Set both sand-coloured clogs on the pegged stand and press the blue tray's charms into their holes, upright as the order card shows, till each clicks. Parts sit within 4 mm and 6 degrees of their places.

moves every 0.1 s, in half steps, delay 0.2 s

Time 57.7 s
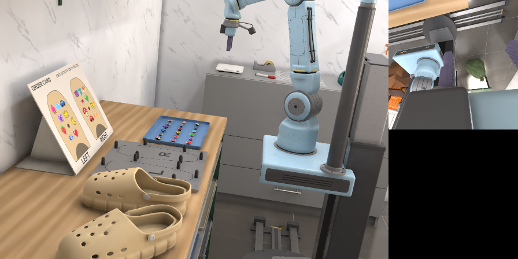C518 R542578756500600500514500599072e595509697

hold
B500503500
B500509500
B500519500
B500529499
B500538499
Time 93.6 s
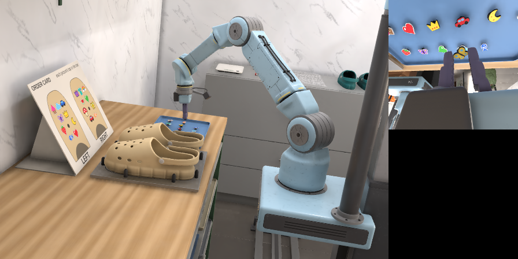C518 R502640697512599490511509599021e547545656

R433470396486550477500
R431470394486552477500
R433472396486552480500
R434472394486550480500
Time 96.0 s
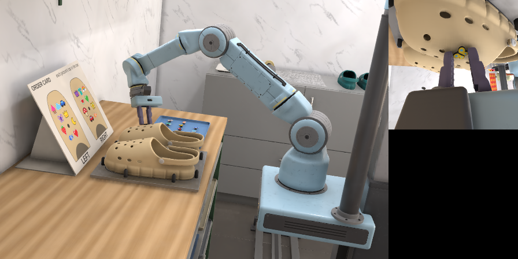C518 R469631639523586454583508555021e523551630

R498494503
hold
R501496503
hold
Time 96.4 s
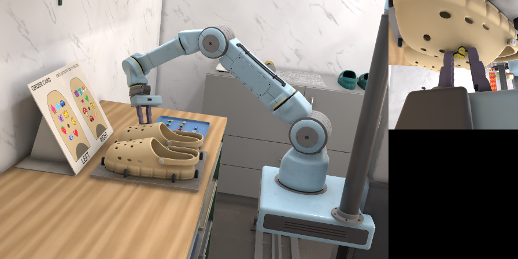C518 R468630639523585453583508555021e523552630

hold
hold
R501502498
R501502494
R500502496
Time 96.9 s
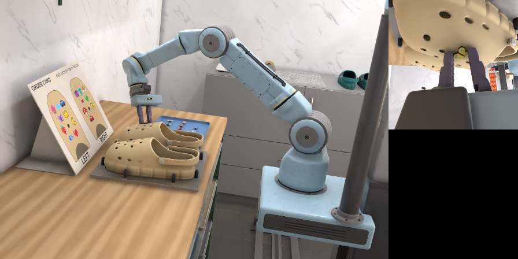C518 R468630639523585453583508555021e523551630

R501500498500502500510
R502500501500502500505
hold
hold
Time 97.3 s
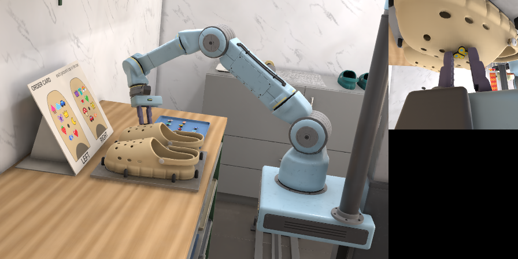C518 R469630639523585453583508555024e523551630

R499500502
R494488506
R493478515
R505484538502496501503
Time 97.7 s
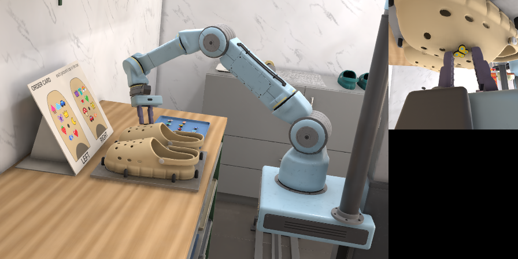C518 R469630639523585453583508555026e523551630

R520500566502494504500
R534512591508486510500
R543520606513478513500
R545524610517472515500
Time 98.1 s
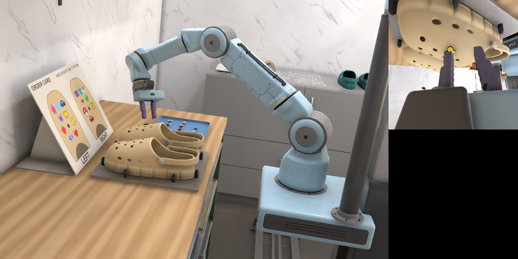C518 R471628650522587455581509558029e524552634

R547526611517470518500
R546524608517472518500
R547524611517472518500
R545526610519472519500
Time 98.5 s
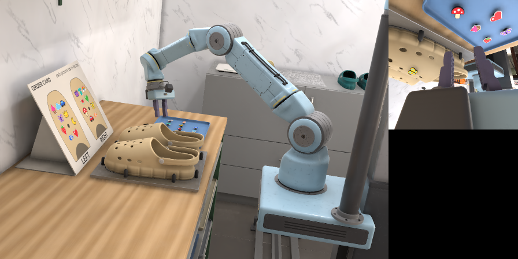C518 R481633673519594470566510574029e530551642

R545528610519472519500
R545528610517470518500
R544530609518472516500
R545530607518474516500
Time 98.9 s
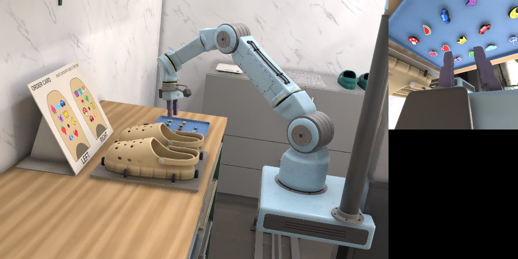C518 R491639697511598486548507588029e537551652

R541528598514478516500
R535528580510486511500
R525524555504494505500
R509516524502498501500
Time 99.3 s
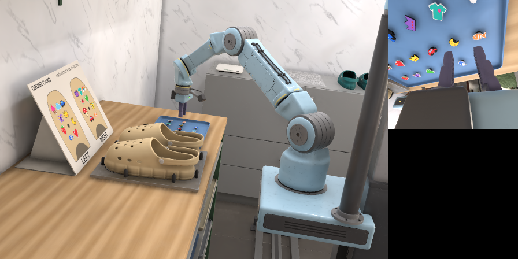C518 R501645719501600498531501595029e544554662

R502506508
hold
hold
hold
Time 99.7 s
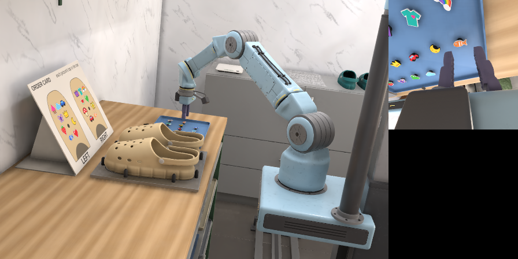C518 R503648724500600500529500596029e546557667

R500500500
R500508500
R498522499
R497528498
R498526499
R500518500
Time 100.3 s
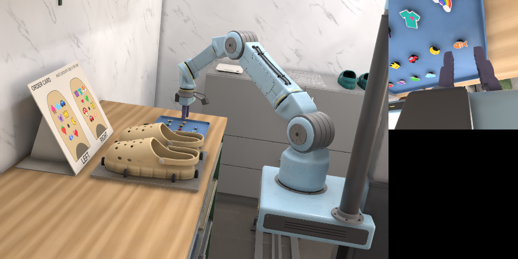C518 R503650724500600500529500596029e546558667

R501508503
R501500503500500500471
hold
R500500500
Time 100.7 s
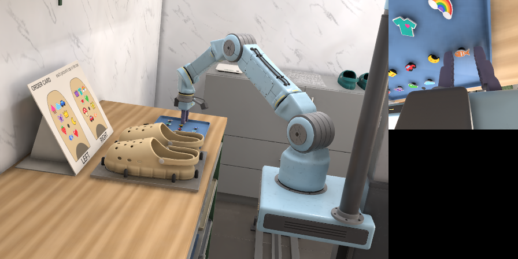C518 R502654724500600500529500596029e545560668

hold
hold
hold
R500492500
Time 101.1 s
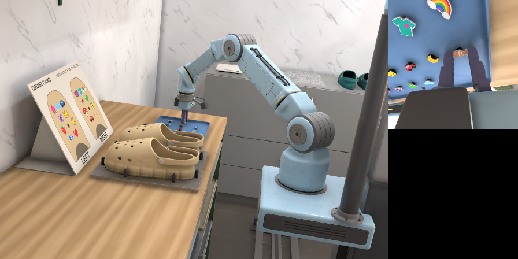C518 R503653724500600500529500596021e545560668

R500478500
R494464482
R483458447498498499500
R472458415499496495500
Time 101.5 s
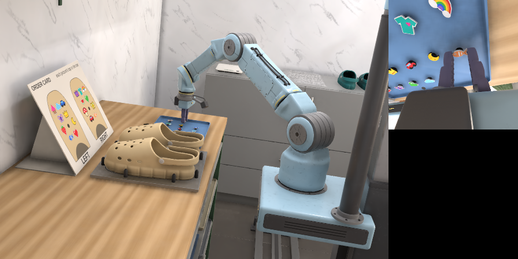C518 R502652724500600500529500596020e545559668

R468460396496494491500
R466462388496494488500
R463462384494492487500
R463462384494492487500
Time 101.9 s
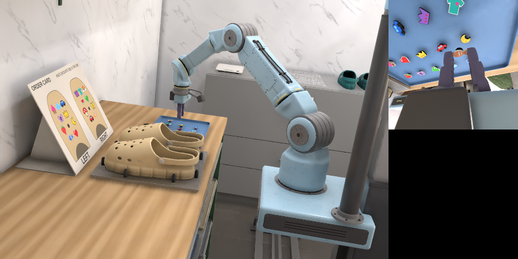C518 R497643708503600498527501596020e543549657

R465464385494492487500
R465464385494492487500
R465466385494492487500
R463466384494492487500
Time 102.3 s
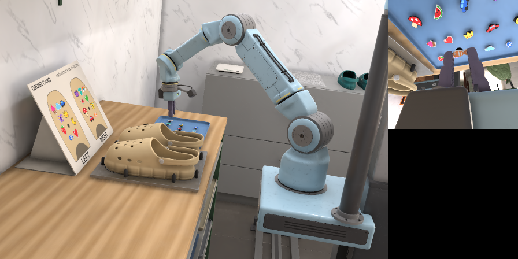C518 R489634683513599495521502598020e538542642

R463468384494492487500
R466468388494492487500
R471472398495494490500
R475478414495496492500
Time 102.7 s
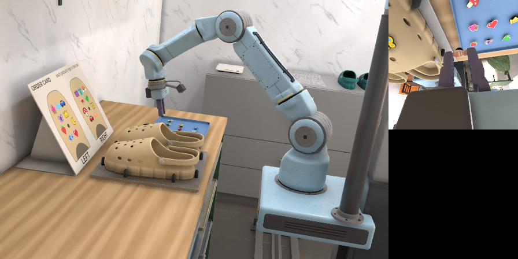C518 R481627658523597492516504599020e534538630

R479486431
R485492448
R492498467498500499500
R498502485
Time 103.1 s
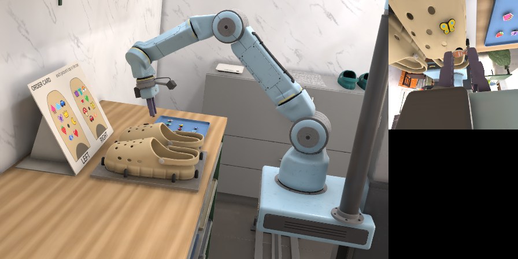C518 R476622639529595490513506599020e531538621

R499502495
hold
hold
hold
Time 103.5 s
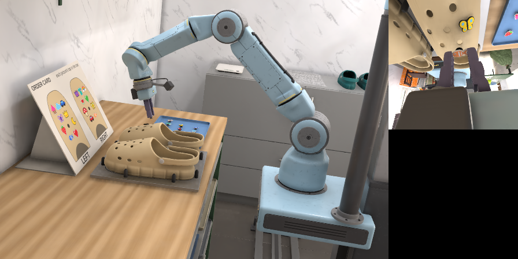C518 R475622634529595490513507599020e531538619

R506516501503498499500
R511530502503496499500
R510532499503496499500
R507524500
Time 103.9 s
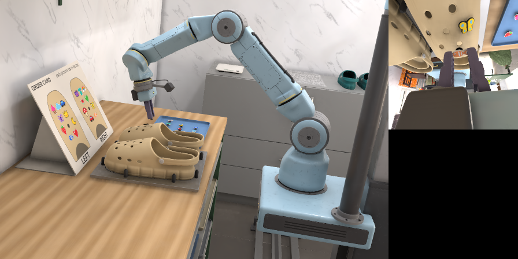C518 R476624634529595491512506599020e531538619

R505520499
R505518499
R507520500
R505516499
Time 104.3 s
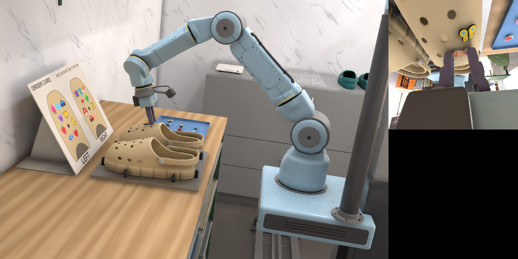C518 R477628634529595493511504599020e530538619

R502506501
R499494502
R497492501
hold
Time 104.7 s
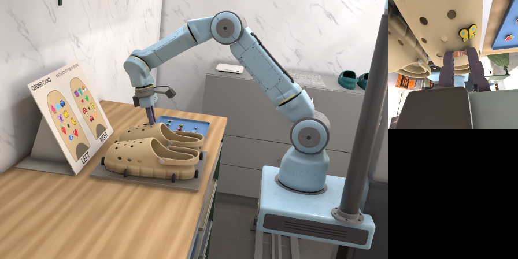C518 R477628634530595492511505599020e530538619

hold
hold
R500502500
R499506497
R499506497
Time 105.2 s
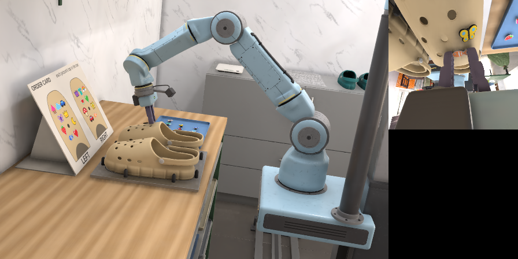C518 R476627634529595492511505599020e530538619

R501502498500500500510
R501500498500500500505
hold
R500500500
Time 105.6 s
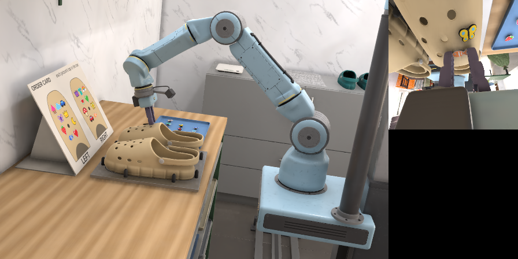C518 R476628634529595492511505599022e530539619

R499498502
R496486500
R492476505
R497478528499496502500
R505488561498492503500
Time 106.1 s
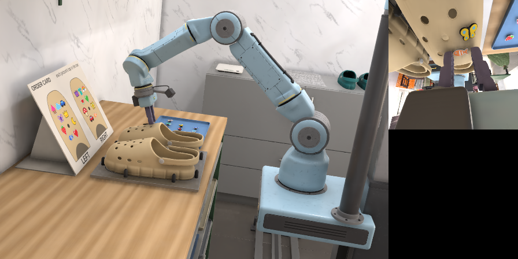C518 R476627634530595492511505599025e530538618

R513500590499480506500
R517508606498466511500
R520514613497460512500
R522518614496460514500
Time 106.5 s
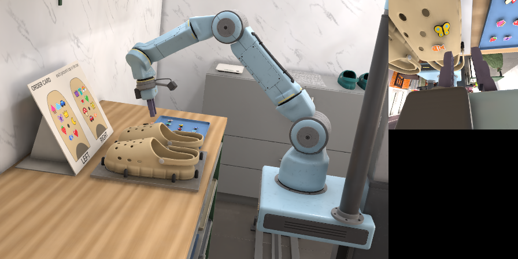C518 R477624646527596494503506600025e532538624

R520524613496458514500
R519528610499458513500
R519532608499458513500
R519534608498458515500
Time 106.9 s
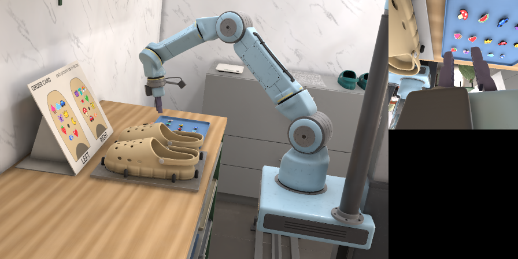C518 R481628670519598498471507596025e536540637

R519540608496458514500
R518544605496460514500
R517548602497462512500
R517548595498468511500
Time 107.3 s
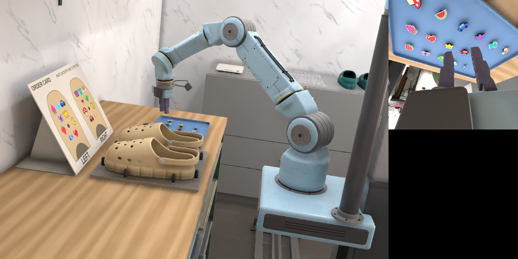C518 R485635693509600501442505582025e541547652

R512542573499480509500
R507534549500490504500
R503518523
hold
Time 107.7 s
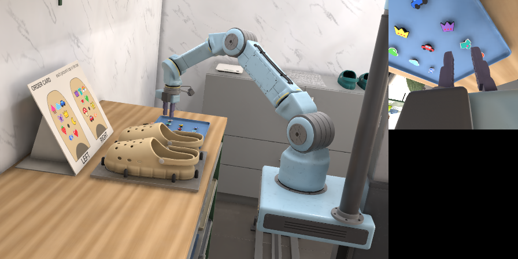C518 R489645713501600500425501566025e545558666

hold
hold
hold
hold
R501502498
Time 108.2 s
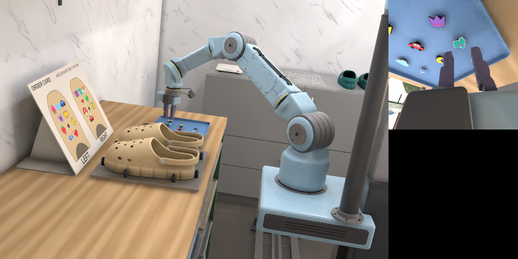C518 R489647716500600500424500565025e545560668

hold
R500500500
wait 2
R500514500
R500526500500502500500
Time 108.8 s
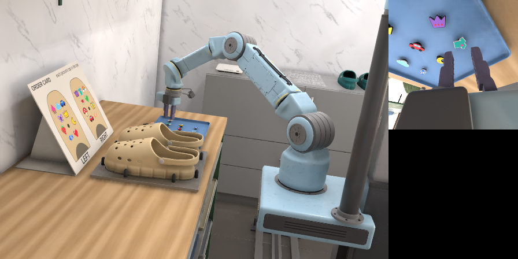C518 R490648716500600500424500565025e545560668

R500528500
R500520500
R499512502
R499504502500500500475
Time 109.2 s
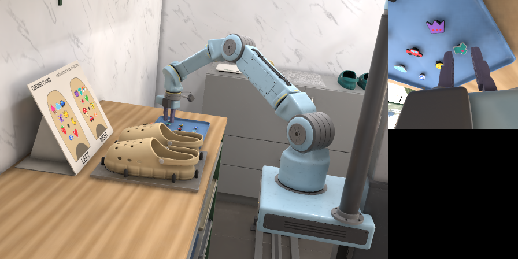C518 R490652716500600500425501566025e544562669

R499500502
hold
hold
hold
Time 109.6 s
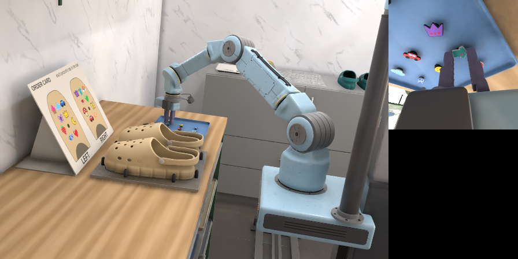C518 R489653716500600500425500566019e544563669

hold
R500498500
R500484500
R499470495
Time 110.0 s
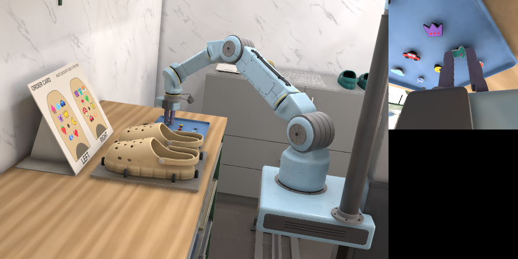C518 R489653716500600500425500566018e544563669

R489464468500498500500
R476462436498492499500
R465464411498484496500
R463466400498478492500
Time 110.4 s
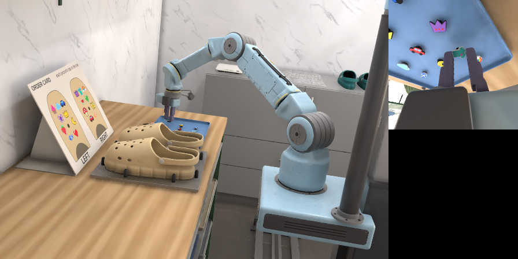C518 R489648713500600500424500565019e544559667

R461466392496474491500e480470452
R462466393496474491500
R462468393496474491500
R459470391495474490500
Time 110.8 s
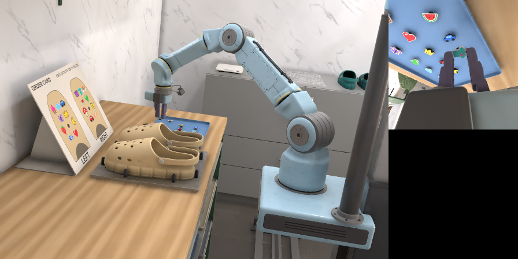C518 R482641696504600499417504555019e541551657

R460470393495474490500
R461470394495472492500
R462472393495474492500
R463474395496474491500
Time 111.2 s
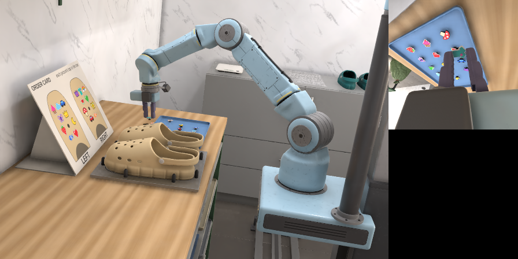C518 R472634669513599497407513535018e535547646

R465476404498478492500
R470480418497482493500
R475486433498488496500
R482494449499494497500
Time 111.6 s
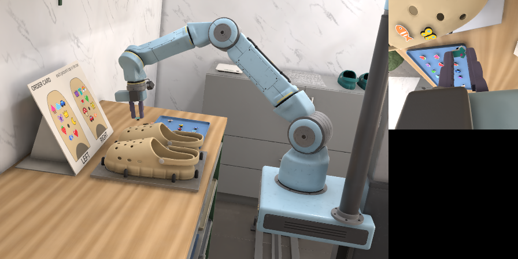C518 R464628647519598498403519516018e529547635

R489498465
R494502480
R499502490
hold
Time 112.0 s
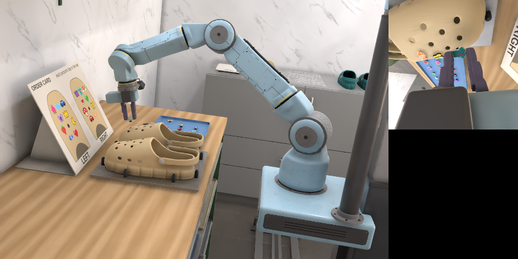C518 R460626635521598498403521510018e525548629

hold
hold
hold
R500514500496498500500
R502528501494498499500
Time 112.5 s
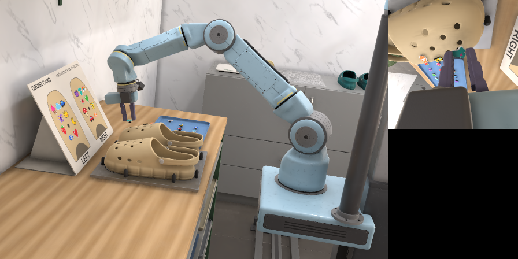C518 R460626634521598498403521510018e525548628

R504532500
R504526498
R504522498
R505520499
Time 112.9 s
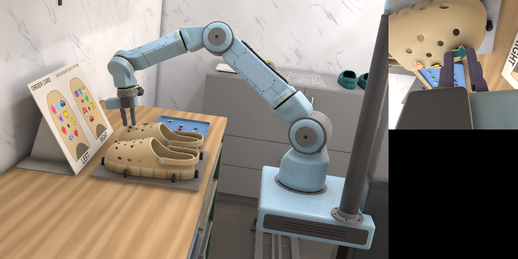C518 R460631634522597495403522509018e524550630

R505522499
R503518499
R501506498
R498496499
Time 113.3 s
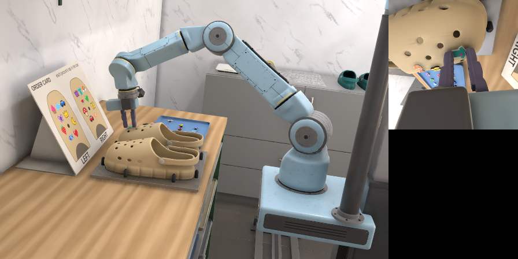C518 R460632634520598496403521509018e524549630

R498494499
R498494499
hold
hold
